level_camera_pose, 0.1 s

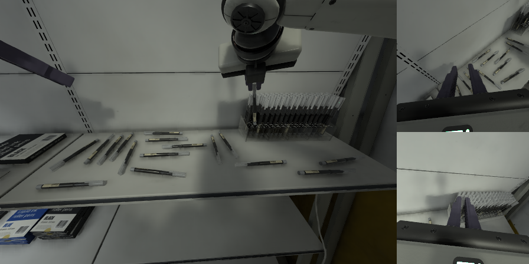R 159 78 390, 38 53 76, 92 -20 -32, 9. L -318 53 329, 39 67 63, 86 0 -52, 30. Base. Head 13 31. Camera 1366, 0 51 86, 100 0 0
R540520348538553576592480468009 L420513332539567563586500448030 B500500500 E500500

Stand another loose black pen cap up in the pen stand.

R545520349530561574595492469000
